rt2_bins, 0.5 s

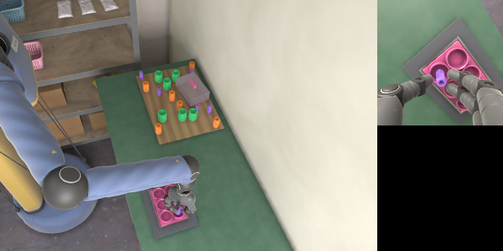R 594 -744 941, -5 4 -100, -68 73 6, 26, tips 0 -25 177, 15 23 178, -15 23 178. Camera 335 -1280 2363, 26 53 -81, 92 -38 5

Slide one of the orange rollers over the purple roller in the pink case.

0 133 163 165 121 119 128 189 128 128 128 128 128 128 128 128 128
